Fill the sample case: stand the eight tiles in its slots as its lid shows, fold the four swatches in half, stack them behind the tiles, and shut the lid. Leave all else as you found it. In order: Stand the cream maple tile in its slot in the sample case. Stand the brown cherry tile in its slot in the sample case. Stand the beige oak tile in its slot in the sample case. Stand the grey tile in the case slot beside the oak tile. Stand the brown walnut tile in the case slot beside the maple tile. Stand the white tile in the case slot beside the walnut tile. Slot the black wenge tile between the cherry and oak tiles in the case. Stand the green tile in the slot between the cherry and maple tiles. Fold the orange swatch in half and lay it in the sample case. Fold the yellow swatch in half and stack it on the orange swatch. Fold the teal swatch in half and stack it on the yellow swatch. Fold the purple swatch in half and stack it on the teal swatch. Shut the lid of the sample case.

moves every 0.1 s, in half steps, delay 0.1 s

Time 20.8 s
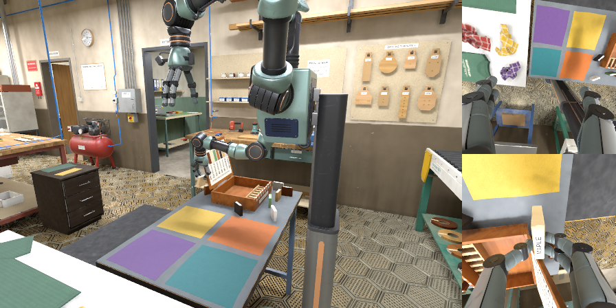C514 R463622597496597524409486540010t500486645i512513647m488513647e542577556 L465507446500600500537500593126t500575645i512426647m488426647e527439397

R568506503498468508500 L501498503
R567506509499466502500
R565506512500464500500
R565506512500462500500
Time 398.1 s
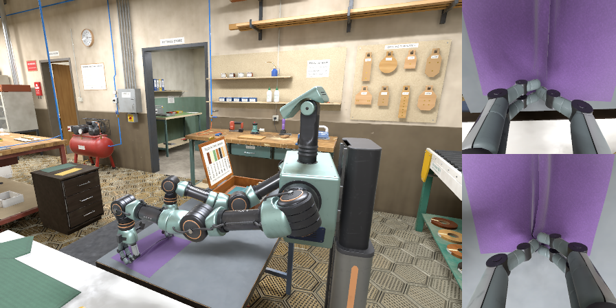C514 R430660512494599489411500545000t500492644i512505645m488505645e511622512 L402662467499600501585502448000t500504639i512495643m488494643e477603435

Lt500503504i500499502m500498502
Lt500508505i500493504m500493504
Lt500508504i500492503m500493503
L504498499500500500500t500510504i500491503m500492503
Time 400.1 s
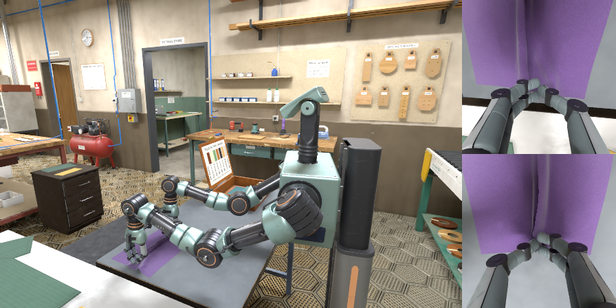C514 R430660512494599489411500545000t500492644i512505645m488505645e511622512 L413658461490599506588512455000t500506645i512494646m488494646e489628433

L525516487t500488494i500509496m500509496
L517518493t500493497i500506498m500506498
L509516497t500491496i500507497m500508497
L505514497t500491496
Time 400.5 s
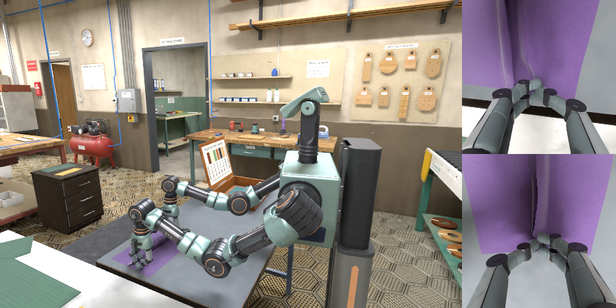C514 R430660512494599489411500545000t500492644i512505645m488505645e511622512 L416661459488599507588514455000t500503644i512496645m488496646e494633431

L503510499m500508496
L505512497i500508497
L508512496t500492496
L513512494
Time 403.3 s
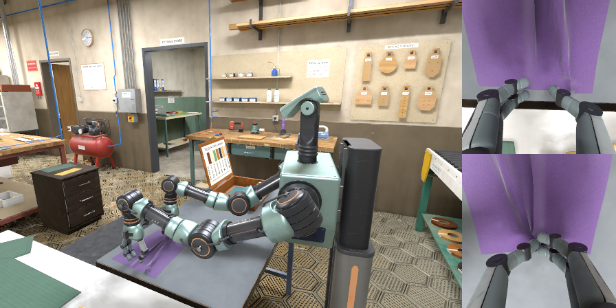C514 R430660512494599489411500545000t500492644i512505645m488505645e511622512 L409655463499600501589501455030t500524646i512477647m488477647e482616434

hold
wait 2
L502498501
L500498500
hold
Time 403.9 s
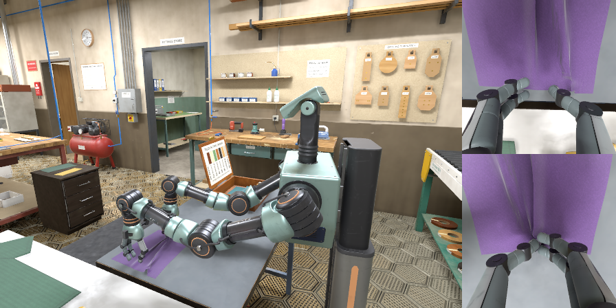C514 R430660512494599489411500545000t500492644i512505645m488505645e511622512 L409655463499600502589502455030t500524646i512477647m488477647e482616434

L502498501
hold
hold
R502492501
R503484499499500502500
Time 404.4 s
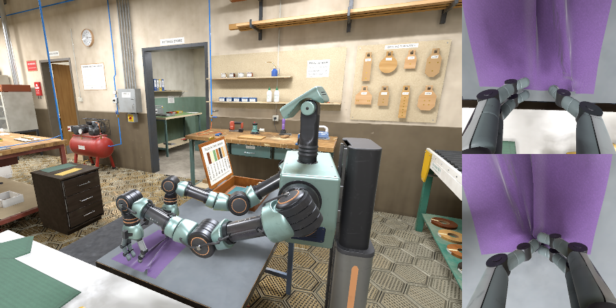C514 R430660512494599489411500545000t500492644i512505645m488505645e511622512 L409655463499600502589502455030t500524646i512477647m488477647e482616434

R504478499
R504476499499500504500
R502474501500500506500
R503474499
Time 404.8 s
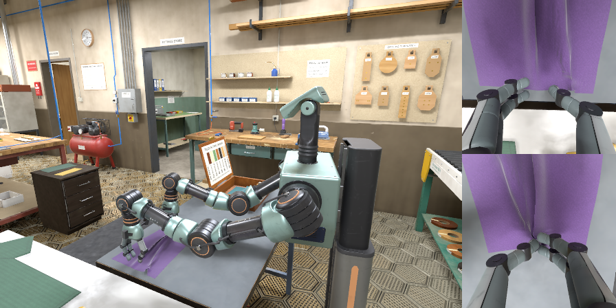C514 R430655512491599489411497545000t500492644i512505645m488505645e511622512 L409655463499600502589502455030t500524646i512477647m488477647e482616434

R504476499499500504500
R502478501
R502486501499500502500
R502492501
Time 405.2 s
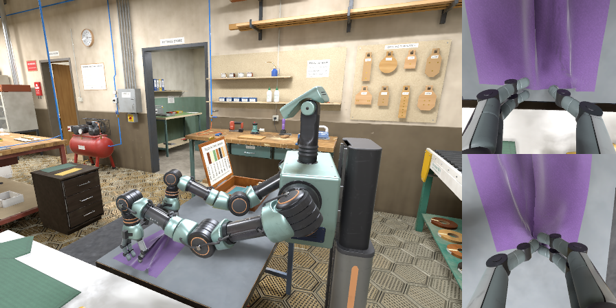C514 R430651512489599488411496545000t500492644i512505645m488505645e511621512 L409655463499600502589502455030t500524646i512477647m488477647e482616434

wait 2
L503500503t500506500i500494500m500494500
L506504506
L505506510
L505508510i500498500
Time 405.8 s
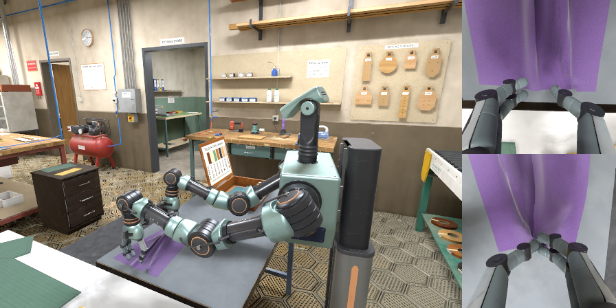C514 R430651512489599488411496545000t500492644i512505645m488505645e511622512 L410656464499600502589502455039t500529646i512472647m488473647e483616435

L506508508
L506512506500498500500
L503514503
L502516501
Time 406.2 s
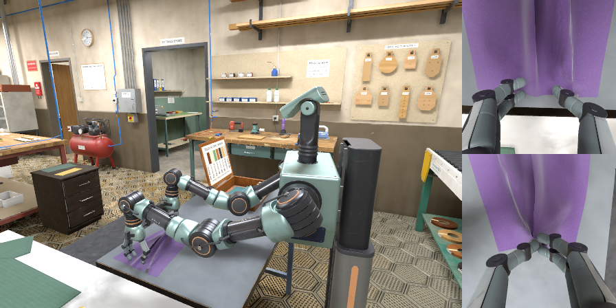C514 R430651512489599488411496545000t500492644i512505645m488505645e511622512 L410658466499600501589502455041t500530646i512471647m488471647e483617436

L503516499
L503516499
L504514499
L503516499
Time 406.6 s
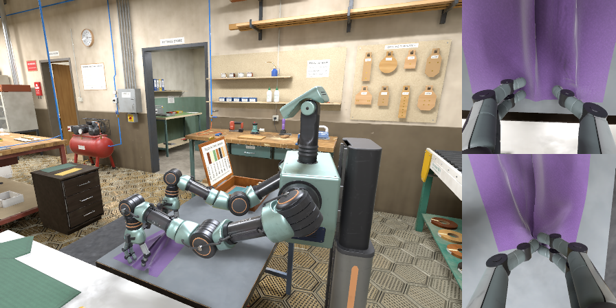C514 R430651512489599488411496545000t500492644i512505645m488505645e511622512 L410661466499600501589502455041t500530645i512471647m488471647e483617436

L503516499
hold
hold
hold
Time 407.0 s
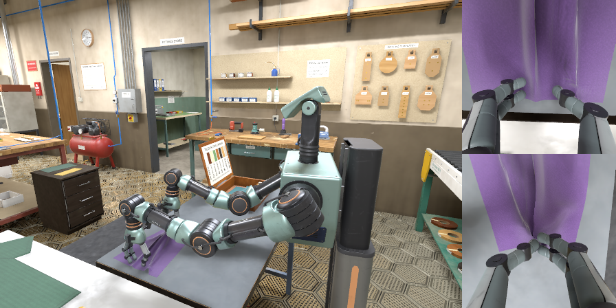C514 R430651512489599488411496545000t500492644i512505645m488505645e511621512 L410661466499600501589502455041t500530645i512472647m488471647e483617436

Lt500492501i500509500m500509500
Lt500489500i500512500m500512500
Lt500491500i500512500m500513500
Lt500498500i500504500
Lt500490498i500504499m500506498
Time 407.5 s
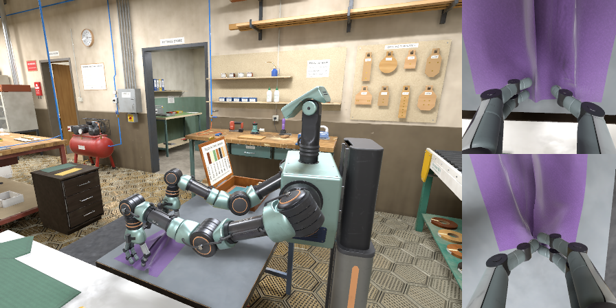C514 R430651512489599488411496545000t500492644i512505645m488505645e511621512 L410661466499600501589501455031t500528646i512483647m488478648e483617436

Lt500482495i500508497m500511496
Lt500477492i500512495m500514494
Lt500479493m500510496
Lt500484495i500506498m500507498
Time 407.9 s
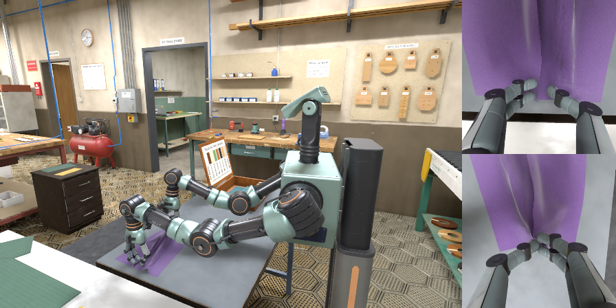C514 R430651512489599488411496545000t500492644i512505645m488505645e510621512 L410662466500600501589501455005t500513641i512492643m488490643e483617435

Li500505499m500504500
Lt500495499i500503500m500503500
Lt500494499i500504500m500504500
hold
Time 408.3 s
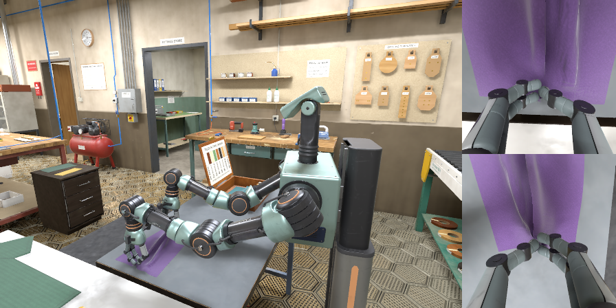C514 R430651512489599488411496545000t500492644i512505645m488505645e511622512 L410662466499600502589502455000t500507640i512496642m488493642e483617435

Lt500495499i500504500m500505500
Lt500494498i500504499m500506499
hold
Lt500495498i500502499m500505499
Lt500497500i500501501m500504500
Lt500498500i500500501m500503500
Lt500497499i500501500m500504499
Lt500495498i500502499m500505499
L505508497
hold
L505506497
L505504497
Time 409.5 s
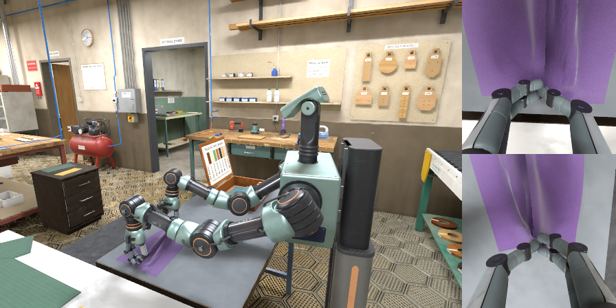C514 R430651512489599488411496545000t500492644i512505645m488505645e511622512 L410662466498600502589502455000t500506642i512498643m488493644e484618435

Lm500506499
L504502499
Li500503499
L505500497
hold
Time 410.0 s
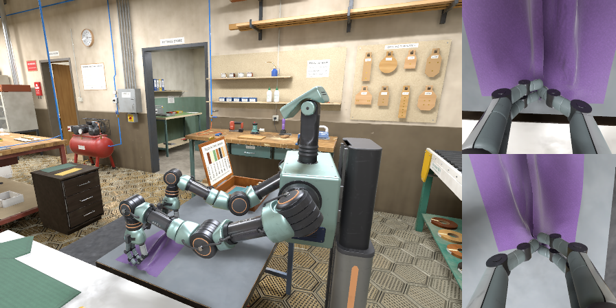C514 R430651512489599488411496545000t500492644i512505645m488505645e511622512 L410661466499600502589502455000t500506642i512498643m488494645e484618436

Lt500495498m500506498
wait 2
L504496499
L504492499
L503488499i500504499
L503486499t500495498m500506498
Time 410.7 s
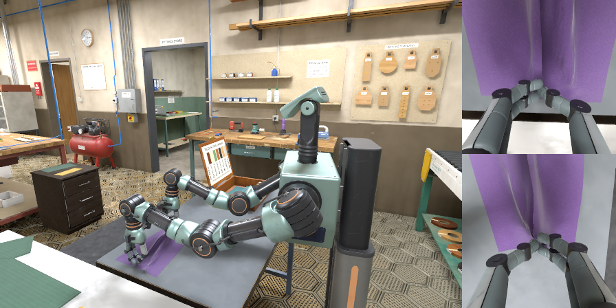C514 R430651512490599488411496545000t500492644i512505645m488505645e511622512 L410660466499600501589501455000t500506642i512498644m488495645e483617436

L503484499
L503484499502500501500
L502482501504498499500t500494498
L503480499504498499500i500504498m500506497
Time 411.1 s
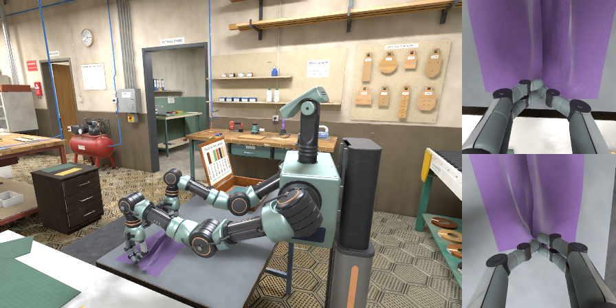C514 R430651512489599488411496545000t500492644i512505645m488505645e511622512 L410658466499600503590502456000t500506642i512498644m488495645e483617435

L503478499506498500500
L503478499506498500500t500494497i500505498m500507497
L503480499504498499500
L502480501504498499500
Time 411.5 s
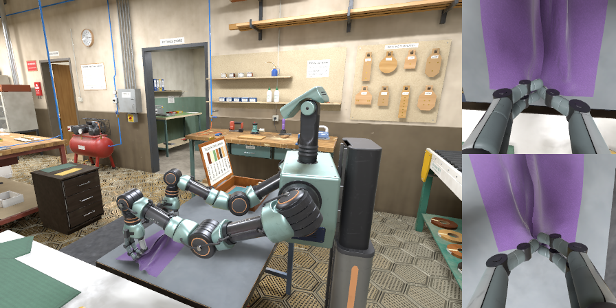C514 R430651512489599488411496545000t500492644i512505645m488505645e511622512 L410654466499600507590503457000t500505643i512498644m488495645e482616434

hold
L501492498
hold
hold
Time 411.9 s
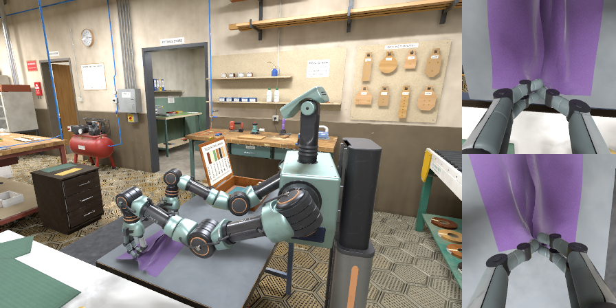C514 R430651512489599488411496545000t500492644i512505645m488505645e511622512 L410652466500600508591504458000t500505643i512499644m488495645e482616434

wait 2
L504500501
L504502501497502501500t500501500i500497501m500499500
L504504499t500516502i500482502m500485501
L503504499496502501500t500525503i500478502m500475501
L503504499t500524502i500475501m500476501
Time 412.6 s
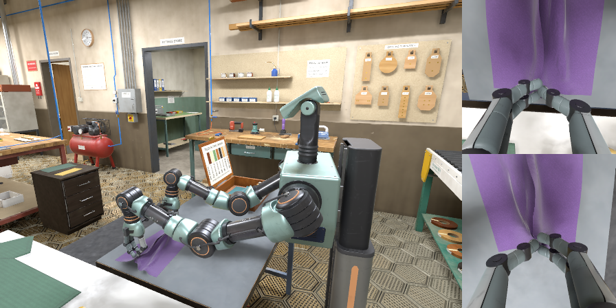C514 R430651512489599488411496545000t500492644i512505645m488505645e511622512 L410653466499600507590504457006t500513644i512490645m488489646e482616434

L504502501t500514501i500483501
L504502499497500501500
L504504499496502501500
L502504501
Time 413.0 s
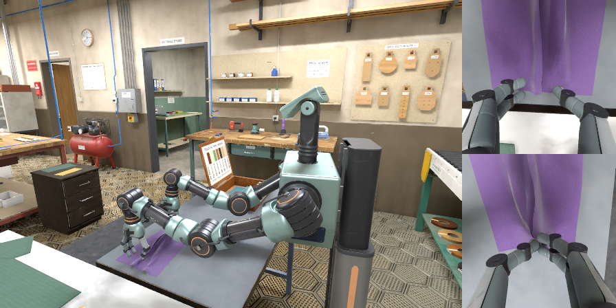C514 R430651512489599488411496545000t500492644i512505645m488505645e511622512 L410654465499600504590503456044t500531645i512470647m488470646e483616435

L502504501496502499500
L504502499
L504502499497500501500
L504500499497500501500
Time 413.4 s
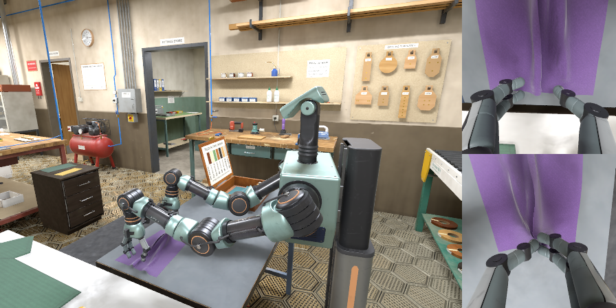C514 R430651512489599488411496545000t500492644i512505645m488505645e511622512 L410655465500600502589501455045t500532646i512469647m488469646e483616436

hold
hold
hold
L503502499t500495500i500505500m500504500
L502504501
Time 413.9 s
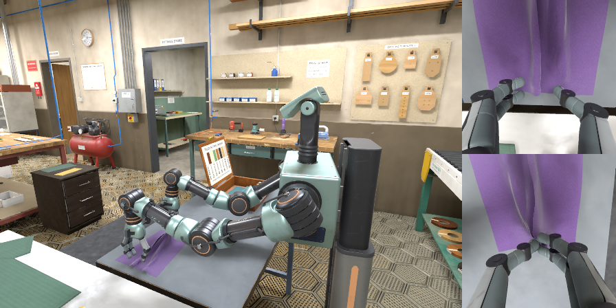C514 R430651512489599488411496545000t500492644i512505645m488505645e511622512 L410656466499600501589501455044t500531646i512470647m488470646e483616436

L502506501t500495500i500505500m500504500
L502504501t500495500i500505500m500504500
L503506499m500504500
L503508499t500499500i500501500m500500501
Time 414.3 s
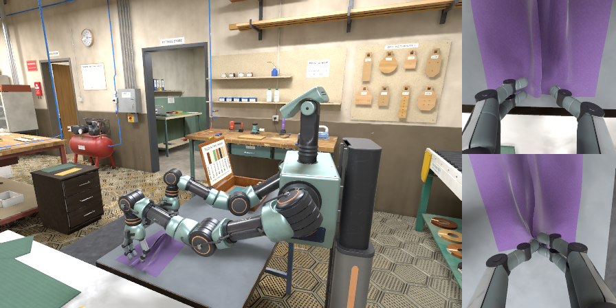C514 R430651512489599488411496545000t500492644i512505645m488505645e511622512 L410657466499600501589501455032t500524646i512476647m488475646e483616436

L503508499t500495499i500504499m500503500
L503508499t500499500i500501500
L503508499
L503510499t500502500
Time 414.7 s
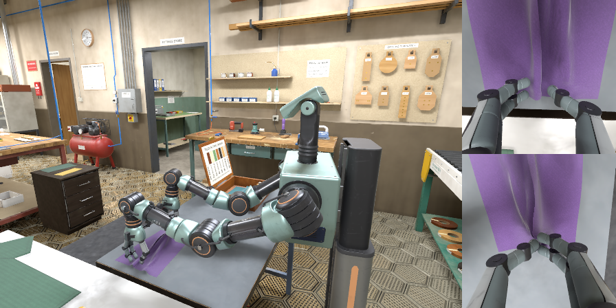C514 R430651512489599488411496545000t500492644i512505645m488505645e511622512 L410659465499600501589501455028t500522645i512478646m488477646e483617436

L502508501
L504506501t500501500
L504506499
L504506499
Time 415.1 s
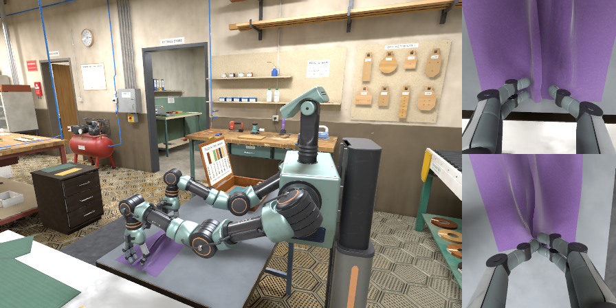C514 R430651512489599488411496545000t500492644i512505645m488505645e511622512 L410661466499600501589501455029t500523645i512478647m488477646e484617436

L503508499
L503510499
L503512499t500501501
L503514499
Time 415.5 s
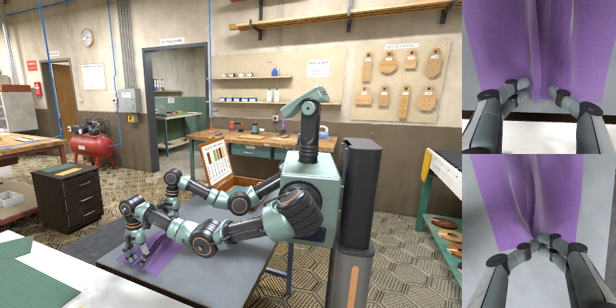C514 R430651512489599488411496545000t500492644i512505645m488505645e511621512 L410661466499600501589502455029t500523645i512478647m488477646e483617436

hold
hold
Lt500493501i500505500m500508500
Lt500490501m500510500
L503516499t500501500i500505500m500504500
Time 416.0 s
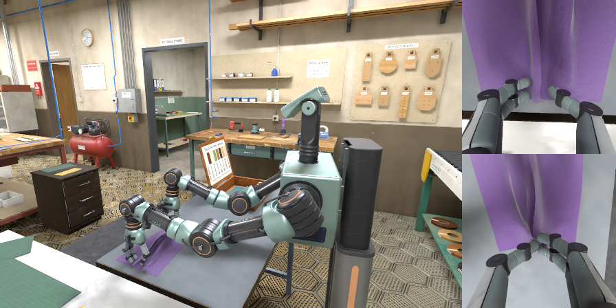C514 R430651512489599488411496545000t500492644i512505645m488505645e511621512 L410661465499600501589501455025t500522646i512479647m488481646e483617435

Li500505500m500505500
Li500505500
Lt500497500i500502500m500501500
Lt500488498i500505498m500504498
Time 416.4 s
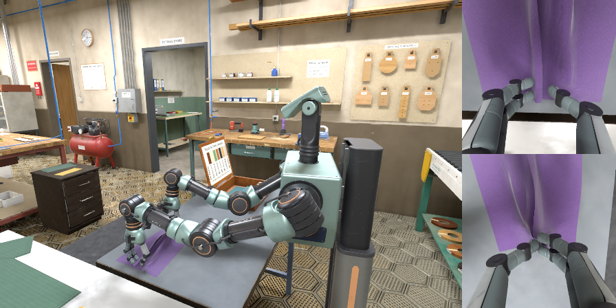C514 R430651512489599488411496545000t500492644i512505645m488505645e510621512 L410661466499600501589501455021t500524645i512485646m488487646e483617436

Lt500482495i500509496m500509496
Lt500481494i500511496m500510496
Li500508497
Lt500488496i500506498m500505498
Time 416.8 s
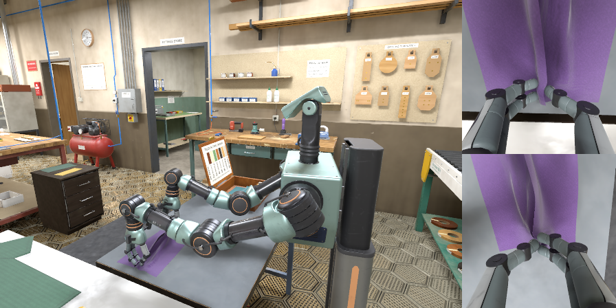C514 R430651512489599488411496545000t500492644i512505645m488505645e511621512 L411662465500600501589501455001t500512642i512493643m488495643e483617435

Lt500491497m500504499
Li500504499
Lt500492498i500504499m500505499
Li500505499
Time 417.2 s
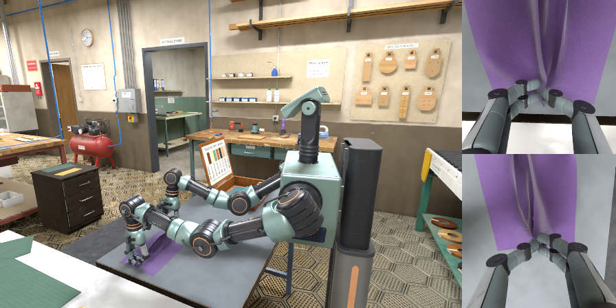C514 R430651512489599488411496545000t500492644i512505645m488505645e511621512 L410662465499600501589501455000t500508641i512494643m488495643e483617435

Lt500493498m500506498
Lm500506498
Lt500495499i500504499m500505499
Lt500497500i500502500m500503500
Lt500499500i500501500m500502500
Lt500500501i500500501m500501500
